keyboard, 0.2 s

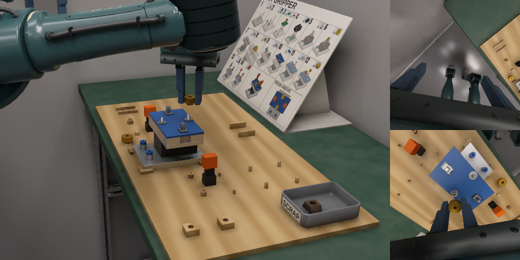R -5 350 969, 0 100 0, -98 0 22, 23. L -365 229 1263, 0 100 0, 82 0 -57, 110. Base. Camera 484, 1 40 92, 100 -1 0

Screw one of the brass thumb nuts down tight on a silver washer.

R> a1 f5 s5 q3 x6
